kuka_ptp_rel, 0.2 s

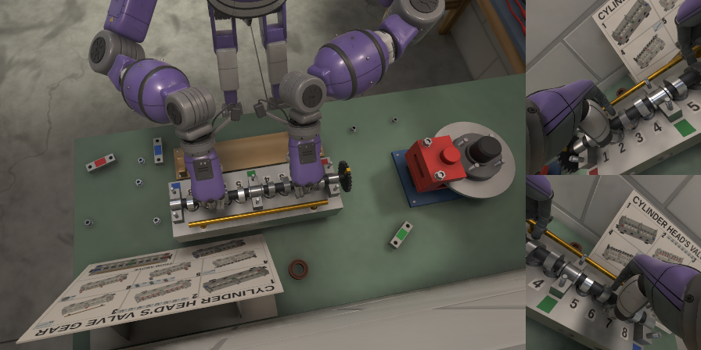R joints 68 35 -39 98 32 -82 37, 594 -184 130, 3 0 -100, 100 0 3, 18, tips 16 23 124, 15 71 126, 6 43 72, -10 40 65. L joints 101 19 -88 87 43 -75 74, 596 -6 131, 3 0 -100, -100 0 -3, 19, tips 15 -23 124, 15 -70 125, 6 -43 72, -10 -40 65. Torso joints 470. Base. Camera 842 -148 868, -35 9 -93, 18 98 3

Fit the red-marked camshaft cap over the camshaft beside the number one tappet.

R: PTP_REL {A1 1.86, A2 0.01, A3 0.56, A4 0.30, A5 1.33, A6 -2.38, A7 -0.52}
R: GRIP(18.5)
R: SET_middle({middle_x 0.3, middle_y 0.1, middle_z 1.2})
L: PTP_REL {A1 2.07, A2 -0.08, A3 0.31, A4 0.11, A5 2.40, A6 -0.94, A7 -0.57}
L: GRIP(18.0)
